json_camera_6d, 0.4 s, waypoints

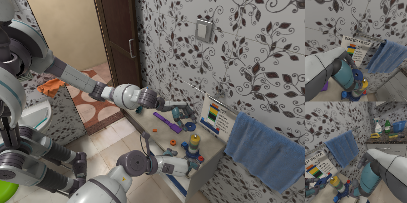R 128 233 713, 42 4 91, 86 31 -41, 29, tips 24 24 134, 24 92 136, 8 54 93. L 188 115 865, 53 84 -3, -75 46 -48, 31, tips 22 -22 153, 22 -91 155, 9 -55 79. Base. Camera 1616, -3 -75 -66
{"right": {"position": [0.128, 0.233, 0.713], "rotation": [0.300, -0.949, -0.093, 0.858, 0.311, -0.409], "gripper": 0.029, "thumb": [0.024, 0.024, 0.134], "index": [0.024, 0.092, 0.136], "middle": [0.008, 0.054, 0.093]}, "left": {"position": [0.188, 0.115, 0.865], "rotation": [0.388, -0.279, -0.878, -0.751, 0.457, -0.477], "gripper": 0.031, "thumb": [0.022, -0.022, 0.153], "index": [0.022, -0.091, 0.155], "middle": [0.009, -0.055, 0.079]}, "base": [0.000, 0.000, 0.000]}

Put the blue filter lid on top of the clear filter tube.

{"right": {"position": [0.129, 0.233, 0.713], "rotation": [0.299, -0.950, -0.094, 0.858, 0.310, -0.408], "gripper": 0.029, "thumb": [0.024, 0.025, 0.134], "index": [0.025, 0.091, 0.136], "middle": [0.008, 0.054, 0.093]}, "left": {"position": [0.211, 0.139, 0.831], "rotation": [0.334, -0.253, -0.908, -0.818, 0.400, -0.413], "gripper": 0.016, "thumb": [0.022, -0.031, 0.152], "index": [0.023, -0.082, 0.154], "middle": [0.009, -0.055, 0.079]}, "base": [0.000, 0.000, 0.000]}
